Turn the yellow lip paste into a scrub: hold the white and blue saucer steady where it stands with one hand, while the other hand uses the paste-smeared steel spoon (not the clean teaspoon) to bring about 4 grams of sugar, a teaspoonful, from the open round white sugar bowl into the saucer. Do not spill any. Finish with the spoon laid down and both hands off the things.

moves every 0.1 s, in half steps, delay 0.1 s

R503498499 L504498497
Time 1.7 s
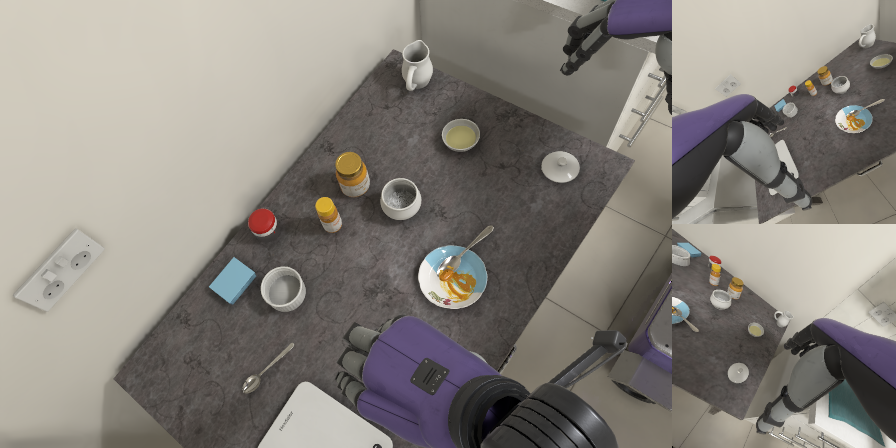C563 R595732421500600500421500561168t526482716i537682718m507683719r478684713l451681680e695664497 L500718287500600499579500439168t526519716i537318718m507317719r478316713l451319680e584718190

Ri499500500m500497500
Ri496500500m500466497r500482502l500496502
Ri493500499m501423474r501428488l503461511
Ri491500499m503405433r503397448l510407492
Rm503432425r504412407l513394444
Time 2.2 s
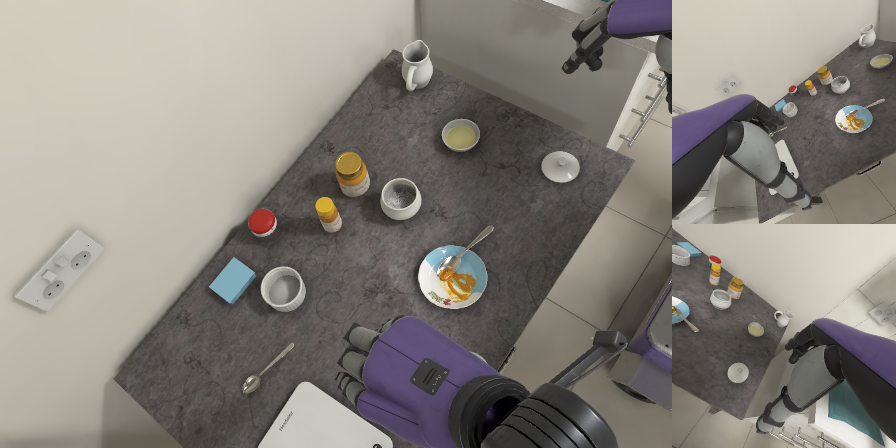C563 R595732421500600500421500561145t526482716i531682718m507624705r478634710l453656689e696664497 L500718287500600499579500439168t526519716i537318718m507317719r478316713l451319680e584718189

Rm503471446r504460419l509432421
Rl503481437
Rm501498489l500500476
Rm500500492r500500497l500503492
Rr500500498l501502495
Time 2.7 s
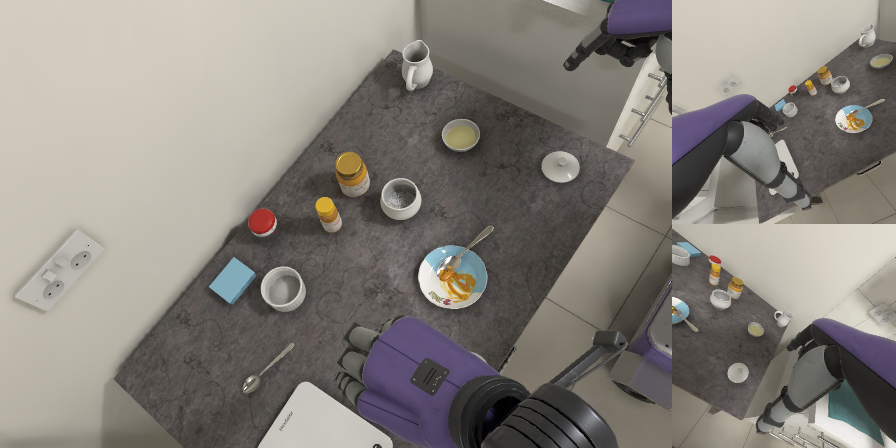C563 R595732421500600500421500561122t526481716i527682717m511576634r483570618l462567610e695664497 L500718287500600499579500439168t526519716i537318718m507317719r478316713l451319680e584718189

Rl501501495
hold
Rt500501500i500496501
R496500494t500509501i500484502 L505506504
R484502488496502500500t500512502i500482502 L507516517499502502500
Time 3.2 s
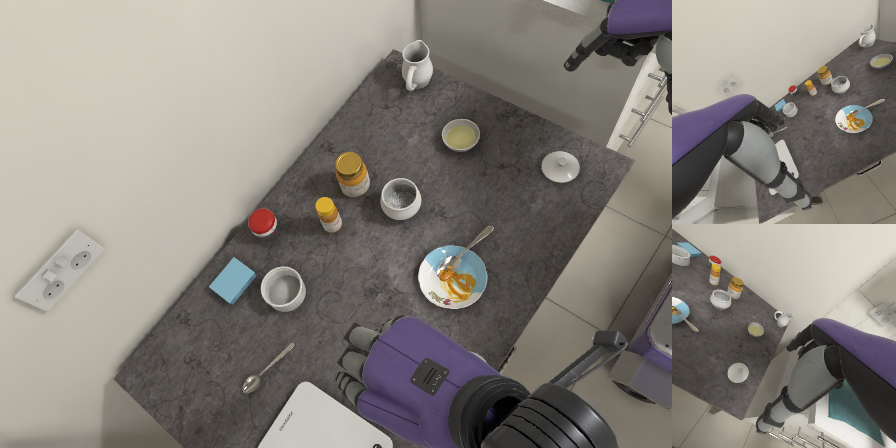C563 R595732421500600500421500561119t526482716i527679718m511576630r483570616l463568604e696664497 L500718287500600499579500439168t526519716i537318718m507317719r478316713l451319680e584718189

R472504480494504499500t500516501i500485501 L509530531498504504500
R463506475492506498500t500513500i500488500 L509536540496506503500
R460506472492506498500t500510500i500488500 L512540544496506503500
R460508472492506498500t500511500i500489500 L513538542497506505500
R459508474493508501500t500512500i500488500e472518471 L513538542
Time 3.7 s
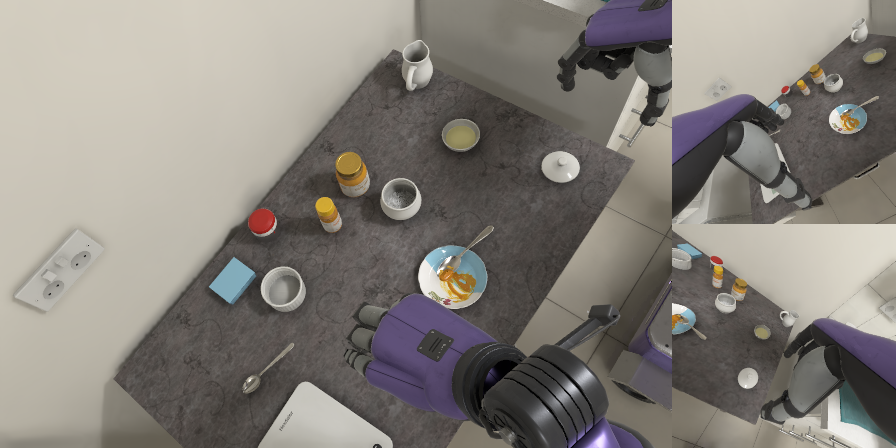C563 R586734415503600493424507564086t526503718i527654720m511576630r483570616l463568604e690667492 L502727297498600495577498436168t526519716i537318718m507317719r478316713l451319680e583719191

R460510472492508503500t500511500i500488500e478518476 L513536542502504505500
R460510472492506503500t500510500i500489500 L513538542500506504500
R459510474490506502500t500510500i500488500 L511538541500506504500
R460510472490506502500t500510500i500488500 L511536541501506503500
R459514474492506503500t500510500i500488500 L512536539501506503500
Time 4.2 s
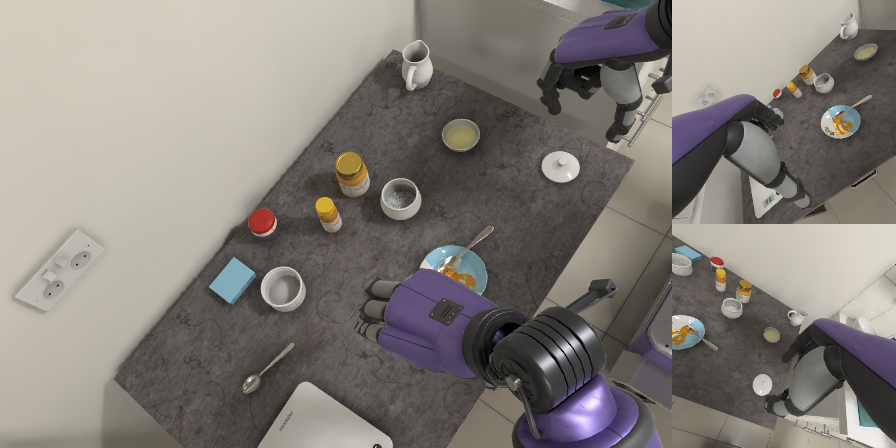C563 R575737407505599485428514568060t527520718i527636720m511576630r483570616l463568604e682670483 L505738309494600493574499433168t526519716i537318718m507317719r478316713l451319680e582723196

R460514472492506503500t500510500i500488500 L512534539500506504500
R462514473492506503500t500510500i500488500 L512534539500506504500
R462514473492506503500t500510500i500487500e481522471 L510534538
R462516473492506503500t500511500i500487500e478518467 L508534537501504503500
R461518474492506503500t500511500i500488500e481508471 L509532536500506504500
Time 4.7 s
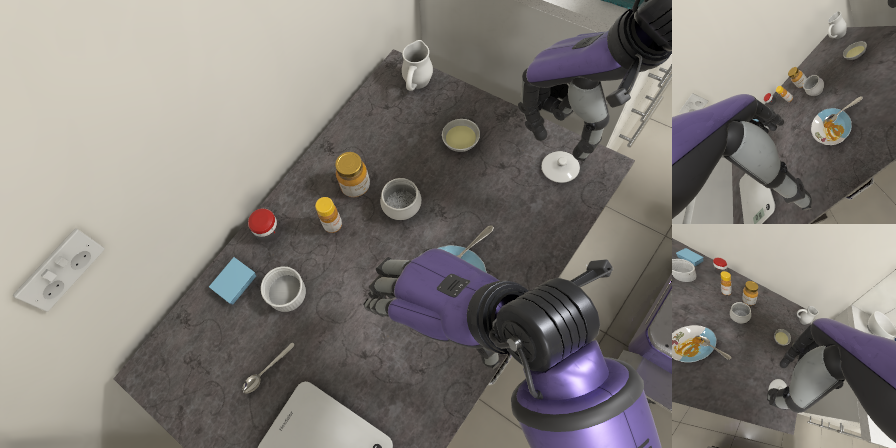C563 R564741400506597477432521571035t527535718i527617720m511576630r483570616l463568604e675674474 L507747320492599491572499430168t526519716i537318718m507317719r478316713l451319680e581728202

R462518473492506503500t500513500i500494500e483498472 L511532537500506504500
R463518475492508503500t500514500i500496500e482498469 L512532535500506504500
R463518475492508503500t500508500e481512466 L510530534
R463520475494506504500t500502499i501495499m499500499r500500498l500500499e482524464 L509530536501504503500
R463524475494506504500t500503500i500499500m499500500r500501500l500501500e483530463 L509530536501506503500
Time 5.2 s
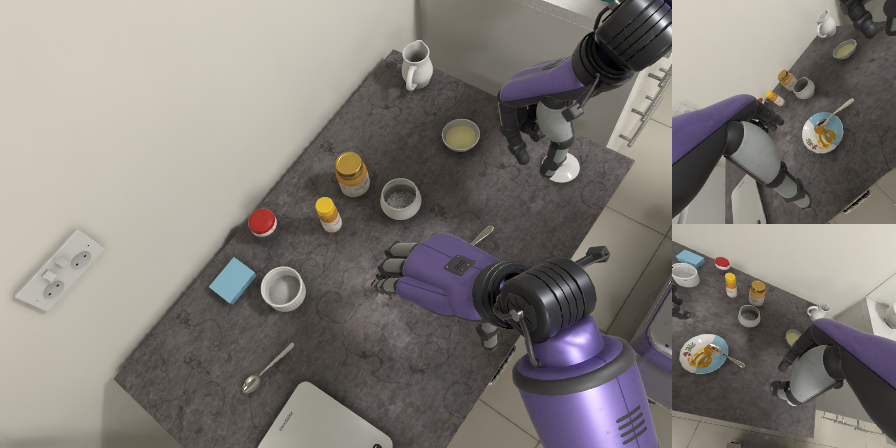C563 R553747392506595469437528572013t527552718i528608720m511576630r483570616l463568604e670673465 L509756329489599489569500427168t526519716i537318718m507317719r478316713l451319680e581734209

R465524476494508504500t500502499i501498499r500501500e482530460 L510528534500506504500
R468526475492508503500t500506499i500496499m500500497r500501497l501501497e484530461 L512528530500504504500
R468528475494506504500t500502500i500502500m500500501r500499500l501499500 L509530531501504503500
R468528480494506504500t499501501r500499501 L508528533501504503500
R472530480494506504500m499500502l500499502 L509528531499504502500
